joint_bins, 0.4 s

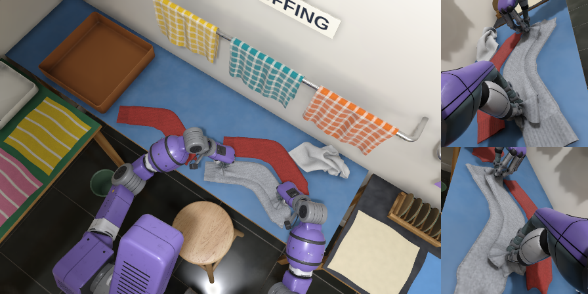R joints 111 38 -49 70 87 -82 -35, 658 -191 825, 0 0 -100, 50 87 0, 0, tips 14 41 125, 21 53 126, 3 51 126, -13 47 122. L joints 106 23 -43 79 70 -85 -18, 646 62 825, 0 0 -100, -52 85 0, 0, tips 15 -39 125, 22 -53 126, 6 -51 127, -13 -47 122. Torso joints 217. Base. Camera 283 -156 2126, 30 19 -93, 57 -82 1

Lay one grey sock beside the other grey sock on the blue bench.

116 138 130 148 128 133 135 1 128 128 128 128 128 128 128 128 128 128 128 128 117 134 128 146 126 130 136 0 128 128 128 128 128 128 128 128 128 128 128 128 128 128 128 128
